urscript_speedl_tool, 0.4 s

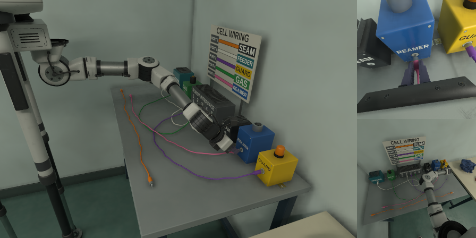R 241 532 734, 68 69 25, 34 0 -94, 13. Base. Camera 583, 1 48 88, 100 -3 0

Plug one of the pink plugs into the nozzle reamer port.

speedl(in_tool([0.023, 0.001, 0.024, 0.00, 0.00, 0.00]), a=5)
rq_move(255)
set_base([0.000, 0.000, 0.000])
